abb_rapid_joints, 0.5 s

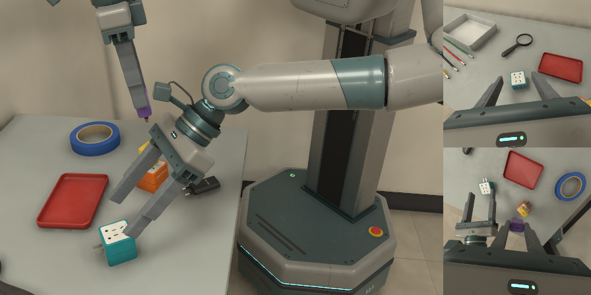R joints 96 -8 -91 41 -76 92 -103, 712 117 215, -11 13 -99, -47 -88 -6, 39. L joints 76 43 -90 92 -137 48 55, 821 238 87, 70 -15 -70, -21 -98 0, 80. Torso joints 693. Camera 1036 767 588, -51 -65 -56, -79 61 0
T_ROB_R: MoveAbsJ [95.9,-7.7,-90.7,40.9,-75.5,91.7,-103.4], vmax, fine, tool0;
T_ROB_R: g_MoveTo 38.7;
T_ROB_L: MoveAbsJ [76.3,42.9,-89.9,92.0,-137.0,48.1,54.6], vmax, fine, tool0;
T_ROB_L: g_MoveTo 79.8;
Set_torso [693.0];

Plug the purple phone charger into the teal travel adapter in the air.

T_ROB_R: MoveAbsJ [95.9,-7.7,-90.7,40.8,-75.5,91.7,-103.4], vmax, fine, tool0;
T_ROB_R: g_MoveTo 29.0;
T_ROB_L: MoveAbsJ [72.1,40.5,-89.6,86.7,-140.1,44.3,54.5], vmax, fine, tool0;
